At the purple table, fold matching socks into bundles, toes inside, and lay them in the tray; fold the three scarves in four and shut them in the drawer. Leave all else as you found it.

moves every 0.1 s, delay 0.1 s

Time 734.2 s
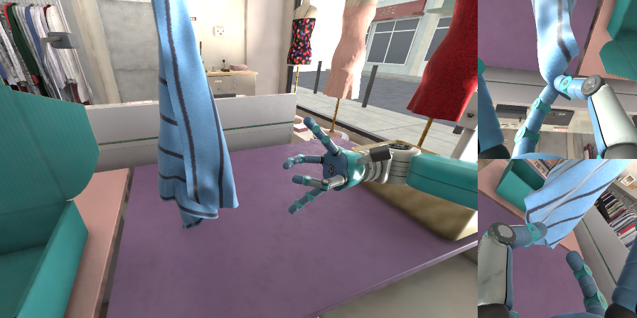C528 R524548333401501485485500599032t500477623i596500609m500522623r406500610e600529275 L476469328492598519468516406000t500505622i592500612m500492622r408500612e423437278 E488528

hold
hold
hold
hold
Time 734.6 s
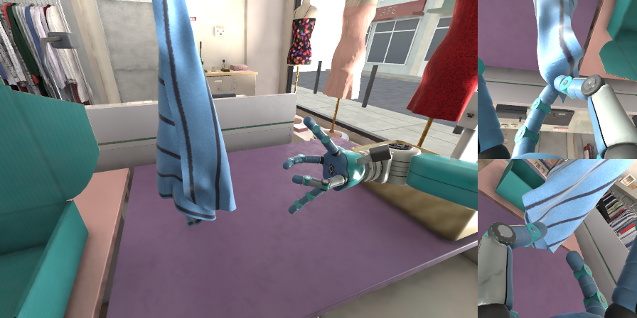C528 R524548333401501485485500599032t500477623i596500609m500522623r406500610e600529275 L476469328492598519468516406000t500505622i592500612m500493622r408500612e423437278 E488528

hold
hold
hold
hold
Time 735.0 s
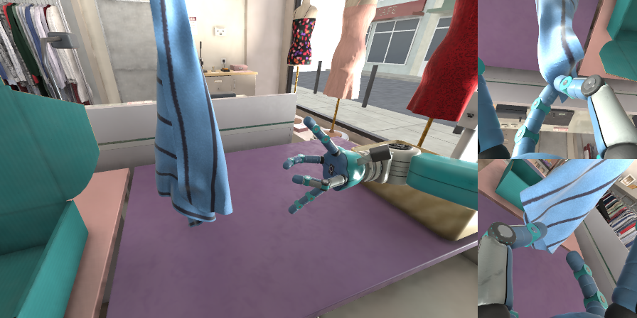C528 R524548333401501485485500599032t500477623i596500609m500522623r406500610e600529275 L476469328492598519468516406000t500505621i592500612m500493622r408500612e423437278 E488528

hold
hold
hold
hold
